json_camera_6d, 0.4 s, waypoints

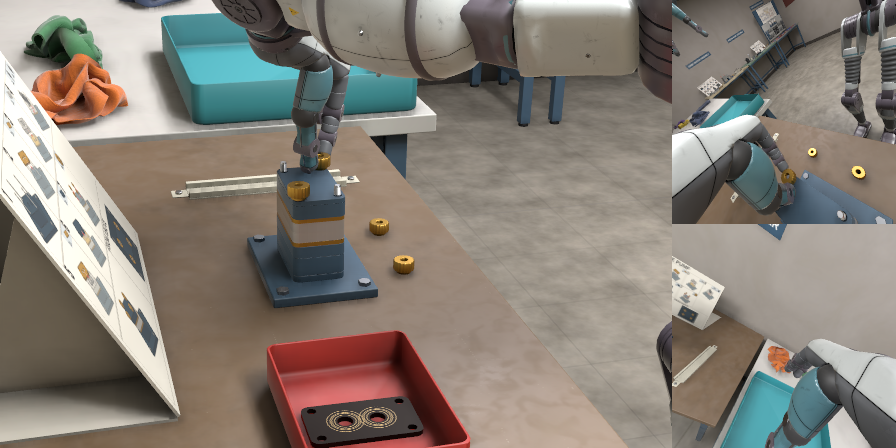R 55 -594 1700, -1 91 40, -99 4 -12, 119, tips 21 -14 152, 30 130 154, 6 130 155. L -23 -87 1316, -3 91 41, -34 37 -86, 10, tips 21 -36 153, 23 -77 155, 9 -56 78. Camera 585, 1 -92 -40
{"right": {"position": [0.055, -0.594, 1.700], "rotation": [0.130, 0.401, -0.907, -0.991, 0.042, -0.123], "gripper": 0.119, "thumb": [0.021, -0.014, 0.152], "index": [0.030, 0.130, 0.154], "middle": [0.006, 0.130, 0.155]}, "left": {"position": [-0.023, -0.087, 1.316], "rotation": [0.939, 0.162, -0.304, -0.343, 0.374, -0.862], "gripper": 0.010, "thumb": [0.021, -0.036, 0.153], "index": [0.023, -0.077, 0.155], "middle": [0.009, -0.056, 0.078]}}

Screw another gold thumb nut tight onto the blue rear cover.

{"right": {"position": [0.056, -0.595, 1.699], "rotation": [0.130, 0.400, -0.907, -0.991, 0.040, -0.124], "gripper": 0.119, "thumb": [0.021, -0.014, 0.152], "index": [0.030, 0.130, 0.154], "middle": [0.006, 0.130, 0.155]}, "left": {"position": [-0.021, -0.087, 1.316], "rotation": [0.923, 0.166, -0.347, -0.384, 0.363, -0.849], "gripper": 0.015, "thumb": [0.024, -0.033, 0.153], "index": [0.023, -0.082, 0.155], "middle": [0.009, -0.056, 0.078]}}
